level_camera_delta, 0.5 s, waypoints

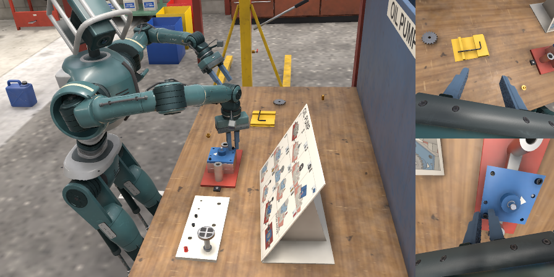R 30 808 1302, 0 100 0, -98 0 -21, 14. L 16 709 1660, 53 77 -37, -58 0 -82, 59. Base. Camera 1743, -4 51 86, 100 8 0

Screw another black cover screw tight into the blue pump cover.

R499500500499375501500 L500500500 B500500500
